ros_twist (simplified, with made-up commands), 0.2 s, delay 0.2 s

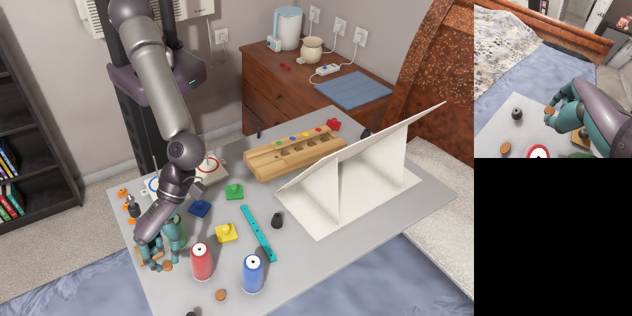R 682 -362 127, 36 -6 -93, -17 -99 0, 9, tips 15 30 124, 15 63 125, 7 44 67, -10 41 59, -22 40 54. Base. Camera 1052 -483 754, -55 48 -68, 66 75 -1

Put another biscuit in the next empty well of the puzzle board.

twist: {linear: {x: -0.050, y: 0.222, z: -0.023}, angular: {x: 0.01, y: -0.06, z: 0.01}}
gripper: {position: 0.000}
thumb: {thumb_x: 0.000, thumb_y: 0.000, thumb_z: 0.000}
index: {index_x: 0.000, index_y: 0.000, index_z: 0.000}
middle: {middle_x: 0.000, middle_y: 0.000, middle_z: 0.000}
ring: {ring_x: 0.000, ring_y: 0.000, ring_z: 0.000}
little: {little_x: 0.000, little_y: 0.000, little_z: 0.000}
cmd_vel: {linear: {x: 0.000, y: 0.000}, angular: {z: 0.00}}
